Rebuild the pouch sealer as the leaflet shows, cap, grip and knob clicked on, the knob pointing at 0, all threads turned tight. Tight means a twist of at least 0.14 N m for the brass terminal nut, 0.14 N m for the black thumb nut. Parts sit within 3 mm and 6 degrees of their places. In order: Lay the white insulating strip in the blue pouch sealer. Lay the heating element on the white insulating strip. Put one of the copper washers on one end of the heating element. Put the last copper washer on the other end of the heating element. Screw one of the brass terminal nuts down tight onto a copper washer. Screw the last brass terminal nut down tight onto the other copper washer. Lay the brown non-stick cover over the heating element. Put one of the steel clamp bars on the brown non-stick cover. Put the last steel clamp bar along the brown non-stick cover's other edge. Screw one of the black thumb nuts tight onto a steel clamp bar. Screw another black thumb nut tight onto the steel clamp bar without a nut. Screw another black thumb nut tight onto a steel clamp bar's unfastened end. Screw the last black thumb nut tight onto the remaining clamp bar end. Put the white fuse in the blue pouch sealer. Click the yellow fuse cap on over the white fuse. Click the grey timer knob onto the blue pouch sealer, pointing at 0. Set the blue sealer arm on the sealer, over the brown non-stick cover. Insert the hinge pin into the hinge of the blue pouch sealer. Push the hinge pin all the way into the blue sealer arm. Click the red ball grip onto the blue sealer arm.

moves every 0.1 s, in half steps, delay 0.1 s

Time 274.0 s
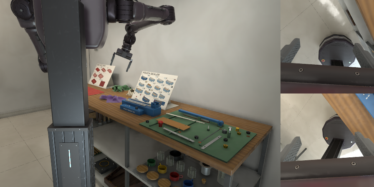C513 R460535586458591494590542509110e538455534 L369565603500600500600500506110e371522516

R509502519509504536500e526538461
R524502522514506532500e526536451
R539500526518508529500e527534448
R557500528522510526500e526524444
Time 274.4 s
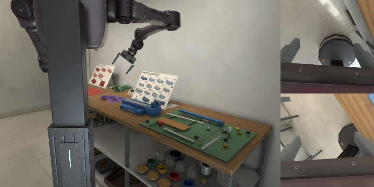C513 R465535592435576504575565510110e545462523 L369565603500600500600500506110e371522516

R579504527526512518500e525516442
R599508524530512510500e522504439
R616508520532510504500e519496441
R629506515535510494500e518488443
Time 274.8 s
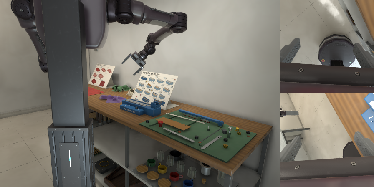C513 R483537597428566522570569517110e550463509 L369565603500600500600500506110e371522516

R639502508537508486500e513478443
R645494498535506480500
R645490486533502474500
R647494464526498468500e504452458 Le500498503
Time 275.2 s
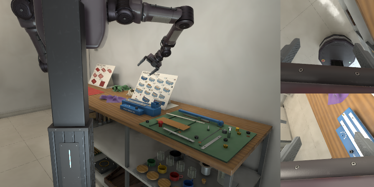C513 R518537599439566545579551533110e553455496 L369565603500600500600500506110e371522516

R648504434516492464500e500440463
R645512404502488459500e494432472
R641510388494484458500e489426478
R629500381489480458500e485426489
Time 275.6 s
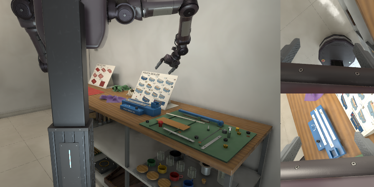C513 R547538584454576545587527541110e552440489 L369565603500600500600500506110e370522516

R617486385486478461500e480428500
R605472393483476463500e477430512
R592462406482474466500e474434522
R580454419482472469500e473440527
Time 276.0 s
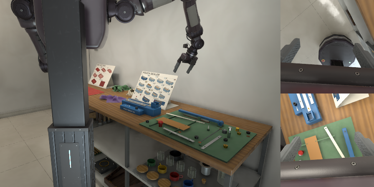C513 R573534560472591530583507555110e547423490 L369565603500600500600500506110e370522516

R569450432483472473500e470446534
R559448445482474476500
R547448456484476477500
R537450466486476481500
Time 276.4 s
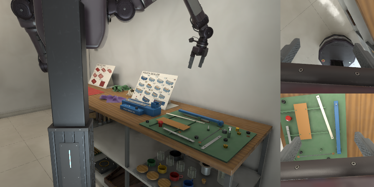C513 R589524547487598514570499571110e540412496 L369565603500600500600500506110e370522516

R530456473487478485500
R522462479489482488500
R517466485490486490500
R512474489491488491500
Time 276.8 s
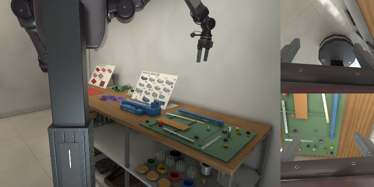C513 R596514542498600503557499582110e535407501 L369565603500600500600500506110e370522516

R507482492494492495500
R502488493496496498500
hold
R498496497
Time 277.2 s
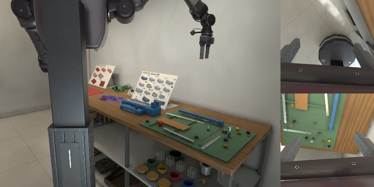C513 R597512542500600500554500584110e533405503 L369565603500600500600500506110e370522516

hold
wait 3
R498500497
R498504497e500508507 L498504497e499504506
R498512497e499516508 L498512497e499512506
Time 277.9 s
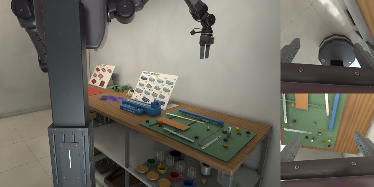C513 R597512542500600500554500584110e533406504 L369565603500600500600500506110e370522516

R498518497e499524506 L499520498e498520504
R498526497e501532504 L499528498e498528504
R499532498e502540503 L498534497e498534504
R498540497e502544503 L498540497e498538504
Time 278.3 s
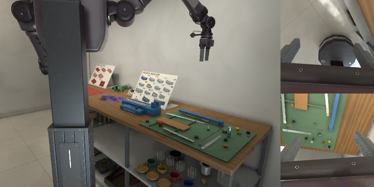C513 R597517541500600500554500584110e533412504 L369571603500600500600500506110e370528516

R498546497e504546505 L499546498e495540504
R498548497e506548505 L499550498e494540502
R496542498e504546505 L498544497e495538504
R496536498e502542503 L498538497e499538506
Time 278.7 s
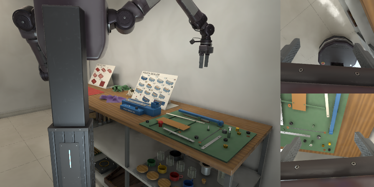C513 R597528541500600500554501584110e534422504 L369581603500600500600500506110e370537515

R498536497e501542504 L499536498e499538506
R499538498e501544504 L499538498e498538504
R499538498e502544503 L496540498e498538504
R498536497e502542503 L498538497e498538504
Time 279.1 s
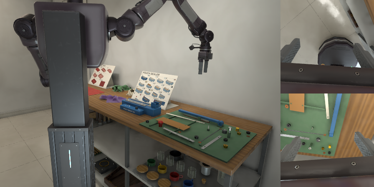C513 R597538542500600500554500584110e534430504 L369591603500600500600500506110e370546516

R498538497e502542503 L499538498e498538504
R498538497e501542504 L499538498e498538504
R498536497e501542504 L498538497e498538504
R498534497e500542503 L499536498e500538503
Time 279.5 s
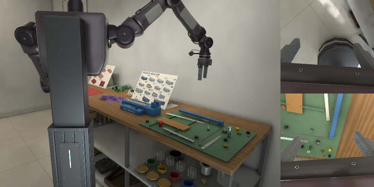C513 R597547541500600500554500584110e534439504 L369600603500600500600500506110e370555516

R497538500e502544503 L499540498e498540504
R497540500e502544503 L498540497e498540504
R498538497e501542504 L499538498e498538504
R498536497e501542504 L499536498e501538504
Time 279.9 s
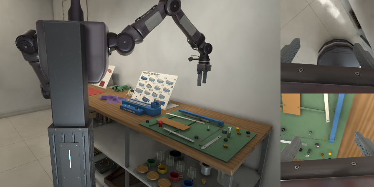C513 R597554542500600500554500584110e534448504 L369608603500600500600500506110e370564516

R498538497e502544503 L499540498e498538504
R499538498e502544503 L499538498e498538504
R499536498e501542504 L498536497e500538503
R498538497e501542504 L499538498e498538504
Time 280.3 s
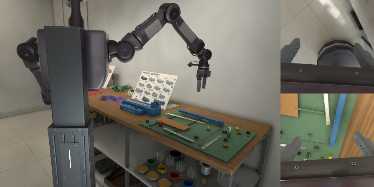C513 R597563542500600500554500584110e534457504 L369617603500600500600500506110e370573516

R498536497e501542502 L499540498e498538504
R498538497e502544503 L499538498e498538504
R497538500e502544503 L499538498e498538504
R499538498e501544504 L499540498e498538504
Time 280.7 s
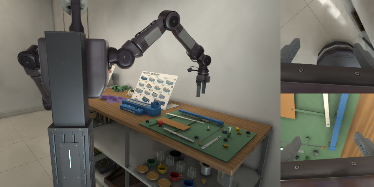C513 R597572541500600500554500584110e534466504 L369625603500600500600500506110e370581516

R499536498e501542504 L498538497e500540503
R498538497e500542503 L496538498e500540503
R498538497e501544502 L499540498e500540503
R499538498e502544503 L499540498e498540504
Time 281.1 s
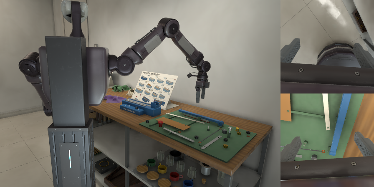C513 R597582541500600500554500584110e534475504 L369636603500600500600500506110e370590516

R497538500e501542504 L499538498e500538503
R498540497e501542504 L499540498e498538504
R498536497e501542502 L499538498e500538503
R499530498e498540501 L499532498e502538503
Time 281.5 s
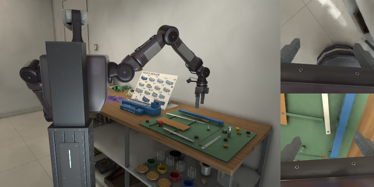C513 R597590541500600500554500584110e534484504 L369644603500600500600500506110e370599516

R499522498e497536502 L499524498e504536505
R499516498e498526504 L499516498e502524503
R499508498e500514503 L499508498e500510503
hold
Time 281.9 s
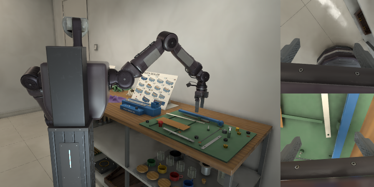C513 R597595542500600500554500584110e533489504 L369648603500600500600500506110e371605516

hold
R486506505500500500460
R475512513501500502460
R469516518501500502460
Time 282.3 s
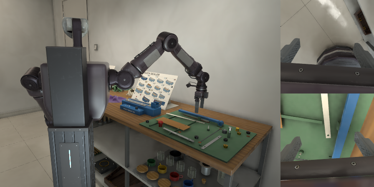C513 R595596542500600500554500584110e533489504 L369648603500600500600500506110e370605516

R466516518503500500500
R467516516503500500460
R469516518501500502460
R469518518501500502462
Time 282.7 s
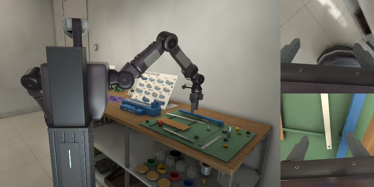C513 R588600547499600501554500584063e533489504 L369648603500600500600500506110e370605516

R469516518501500502500
R466516518502500503500
R467516519
R470520517
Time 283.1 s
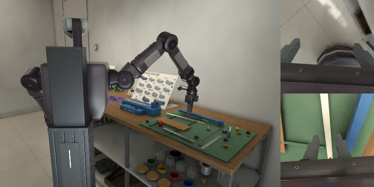C513 R582604551497600502554500584032e533489504 L369649603500600500600500506110e370605516

R473524514501500502500
R481528509
R490532503
R494532499
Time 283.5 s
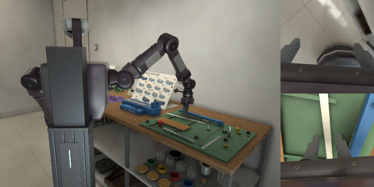C513 R577610554496600502554500584032e536492506 L369649603500600500600500506110e370605516

R499524498e508516514
R499512498
hold
hold
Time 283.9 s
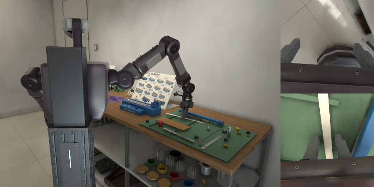C513 R577615554496600502554500584032e536494507 L369649603500600500600500506110e370605516

hold
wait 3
R500496500
hold
hold
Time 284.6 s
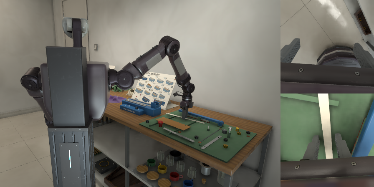C513 R577614554496600503554500584032e536494507 L369649603500600500600500506110e370605516

hold
R496498498500500500494
hold
R499498498
hold
R499498498502500499494
